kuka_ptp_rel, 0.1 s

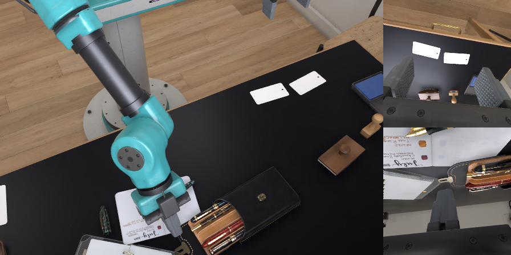R joints -3 66 71 -60 17 45, 895 -174 59, 55 6 -83, -11 99 0, 0. L joints -3 26 115 -29 44 25, 558 298 211, 0 0 -100, 0 100 0, 94. Camera 1158 -262 774, -53 26 -81, 44 90 0

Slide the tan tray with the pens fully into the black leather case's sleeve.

R: PTP_REL {A1 -0.41, A2 1.49, A3 -2.64, A4 2.04, A5 1.06, A6 -1.49}
R: GRIP(0.3)
